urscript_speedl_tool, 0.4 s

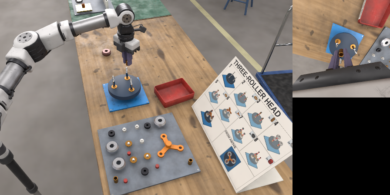R -80 673 868, 0 100 0, 76 0 -65, 15. Base. Camera 842, 0 72 69, 100 -1 0

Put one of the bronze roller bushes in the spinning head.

speedl(in_tool([0.012, -0.027, 0.000, 0.00, 0.00, 0.00]), a=5)
rq_move(236)
set_base([0.000, 0.000, 0.000])
